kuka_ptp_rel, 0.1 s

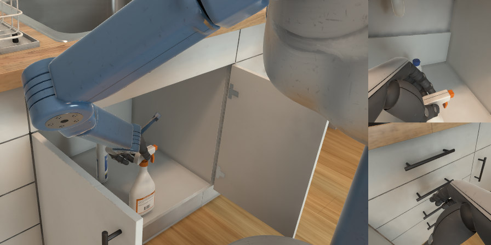R joints -55 32 34 124 48 -32 57, 400 -551 529, 46 49 -75, 67 -74 -8, 136, tips 21 -16 175, 30 149 177, 6 149 178, -18 150 173, -40 147 146. L joints 47 28 -105 77 -23 -21 144, 650 -12 270, -3 -59 -81, -100 4 0, 18, tips 22 -46 176, 29 -85 179, 5 -85 178, -18 -83 172, -39 -81 155. Torso joints 310. Camera -255 795 1105, 58 -65 -50, -71 -70 8

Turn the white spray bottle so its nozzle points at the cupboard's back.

L: GRIP(3.3)
